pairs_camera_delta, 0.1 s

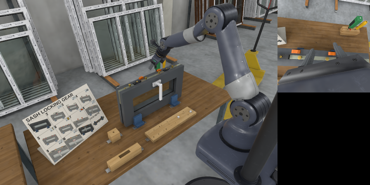R 95 -184 1191, -28 38 88, 55 -69 47, 64. Base. Camera 1629, -6 -82 -57

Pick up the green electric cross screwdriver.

position x=-24 y=+4 z=+23 rotation rx=-7.2 ry=+4.2 rz=+2.6
